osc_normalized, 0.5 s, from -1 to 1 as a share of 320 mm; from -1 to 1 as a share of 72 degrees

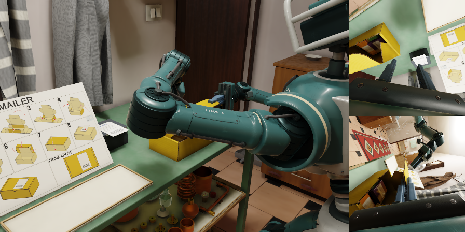R 450 -67 935, 1 100 0, 3 0 100, 2. L 487 192 972, 52 -14 -84, 55 81 21, 52. Base. Camera -204 896 1359, 61 -70 -38, -75 -66 2

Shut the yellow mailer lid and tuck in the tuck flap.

[0.011, -0.002, -0.094, -0.007, -0.516, -0.004, 1.00, -0.030, -0.292, 0.027, 0.176, 0.066, -0.317, -0.09, 0.000, 0.000, 0.000]
